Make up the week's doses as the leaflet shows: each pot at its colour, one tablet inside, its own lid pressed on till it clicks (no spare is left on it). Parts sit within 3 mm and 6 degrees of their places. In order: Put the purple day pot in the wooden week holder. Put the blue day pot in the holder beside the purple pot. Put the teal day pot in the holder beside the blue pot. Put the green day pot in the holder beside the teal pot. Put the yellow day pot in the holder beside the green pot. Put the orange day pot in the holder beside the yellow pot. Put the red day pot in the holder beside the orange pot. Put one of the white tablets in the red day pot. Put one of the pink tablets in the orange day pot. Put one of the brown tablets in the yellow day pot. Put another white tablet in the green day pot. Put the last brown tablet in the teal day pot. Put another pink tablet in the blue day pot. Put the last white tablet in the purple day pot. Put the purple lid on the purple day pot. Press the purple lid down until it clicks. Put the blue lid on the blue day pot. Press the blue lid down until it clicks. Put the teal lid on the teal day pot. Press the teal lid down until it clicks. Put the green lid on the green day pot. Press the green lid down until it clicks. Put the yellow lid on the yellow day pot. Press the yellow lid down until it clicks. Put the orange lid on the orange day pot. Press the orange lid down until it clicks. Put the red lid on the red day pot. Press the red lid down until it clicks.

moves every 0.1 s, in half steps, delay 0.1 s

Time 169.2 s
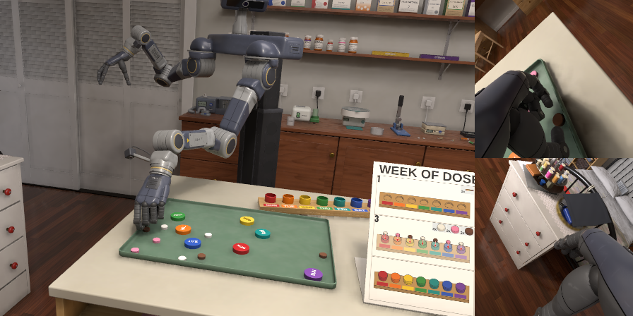C517 R368554687500600500407500464096t515488623i521606624m504606625r487607622l472604602e410548758 L449627487500600500518500598017t517476606i517431608m507457574r490460566l479461559e491587581

L504512501
hold
hold
L502486500i499500500
L502472500
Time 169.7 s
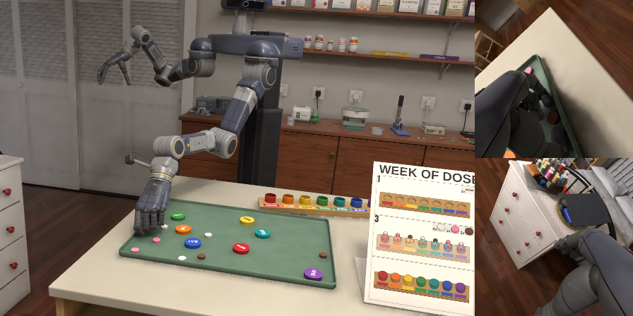C517 R368554687500600500407500464096t515488623i521606624m504606625r487607622l472604602e410548758 L449629487500600500518500598017t517476606i517431608m507457574r490460566l479461559e492587581

L500464500
L502468502
L502478500
hold
hold
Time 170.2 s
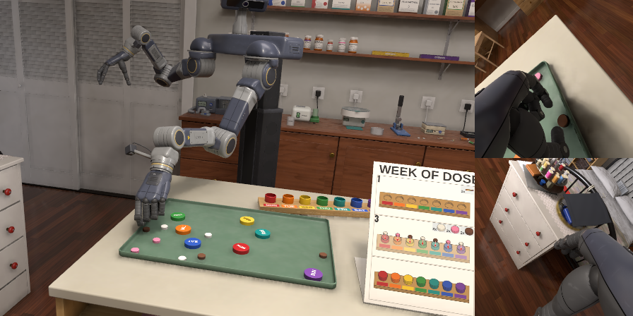C517 R368554687500600500407500464096t515488623i521606624m504606625r487607622l472604602e410548758 L449622487500600500518500598017t517476606i517431608m507457574r490460566l479461559e491586580

hold
L502518500
L502534500
L504536503
L502524500
